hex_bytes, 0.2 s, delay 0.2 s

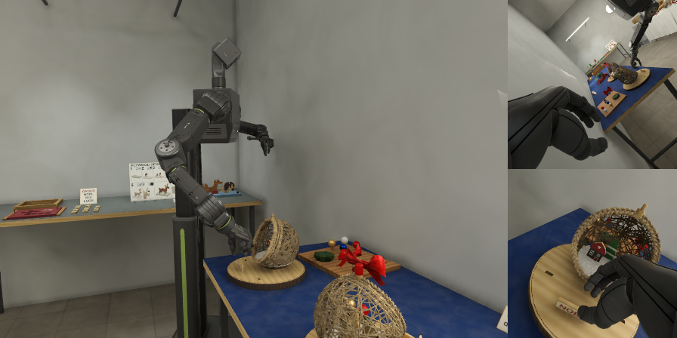R -53 387 1137, -5 97 26, 96 -3 29, 20, tips 12 23 104, 20 56 105, 5 55 106, -9 33 56, -19 34 49. L 67 107 1967, 10 91 -41, -23 42 88, 22, tips 12 -22 104, 20 -56 106, 5 -57 105, -8 -34 56, -18 -33 50. Base. Camera 473, 0 10 100, 100 2 0

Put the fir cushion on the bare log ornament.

98284B6BD8B78849213077FF77E80280187C80280087B7FF800800800800800800800800800800800800B97800800800800800800800800800800800800800800800800800800
